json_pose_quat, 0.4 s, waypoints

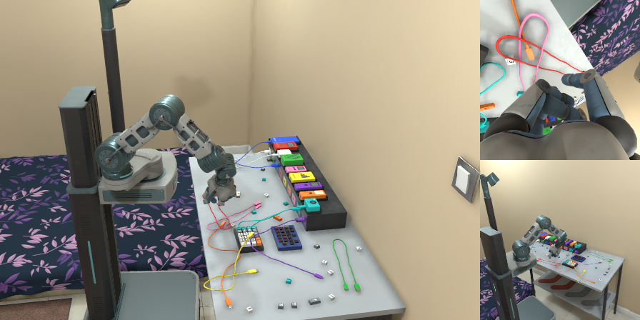R 348 -74 90, -8 52 -85, -13 84 52, 0, tips 0 21 128, 18 0 157, 0 -19 96, -17 0 157. Base. Camera 322 -1707 1115, 6 89 -46, 100 -6 2
{"arm": {"position": [0.348, -0.074, 0.090], "rotation": [0.020, 0.072, -0.959, -0.272], "gripper": 0.000, "thumb": [0.000, 0.021, 0.128], "index": [0.018, 0.000, 0.157], "middle": [0.000, -0.019, 0.096], "ring": [-0.017, 0.000, 0.157]}, "base": [0.000, 0.000, 0.000]}

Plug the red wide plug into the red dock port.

{"arm": {"position": [0.339, -0.048, 0.109], "rotation": [0.026, 0.096, -0.957, -0.272], "thumb": [0.000, 0.027, 0.122], "middle": [0.000, -0.023, 0.098], "ring": [-0.018, 0.000, 0.157]}}
